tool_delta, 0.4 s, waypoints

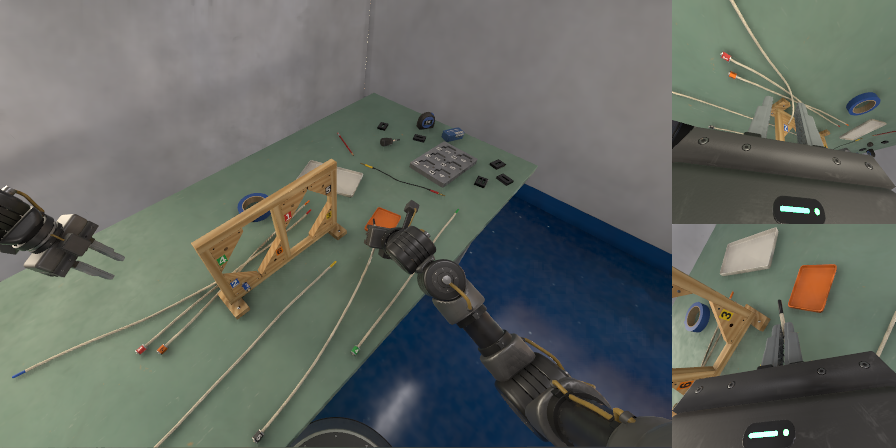R 111 608 483, -17 66 73, 97 25 0, 4. L -482 535 333, 34 93 10, 17 -17 97, 32. Base. Head 0 50. Camera 725, 0 77 64, 100 0 0

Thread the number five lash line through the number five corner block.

R529460484531493487496 L430574526497495517500 B500500500 E499500
